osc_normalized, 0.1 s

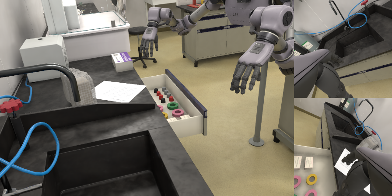R 453 -340 966, 0 0 -100, 84 54 0, 96, tips 15 -9 124, 25 101 126, 5 104 125, -16 104 122, -39 100 105. L 592 425 1049, 0 0 -100, -100 0 0, 96, tips 15 12 123, 26 -105 124, 5 -106 125, -16 -106 122, -40 -102 103. Base. Camera 1301 954 1437, -46 -77 -44, -83 55 -9

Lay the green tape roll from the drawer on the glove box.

[-0.037, 0.007, -0.064, 0.004, 0.000, 0.107, -0.97, 0.000, 0.000, 0.000, 0.000, 0.000, 0.000, 0.000, 0.000, 0.000, 0.000, 0.000, 0.000, 0.000, 0.000, 0.000, 0.000, 0.000, 0.000, 0.000, 0.000, 0.000, -1.00, 0.000, 0.000, 0.000, 0.000, 0.000, 0.000, 0.000, 0.000, 0.000, 0.000, 0.000, 0.000, 0.000, 0.000, 0.000, 0.000, 0.000, 0.000]
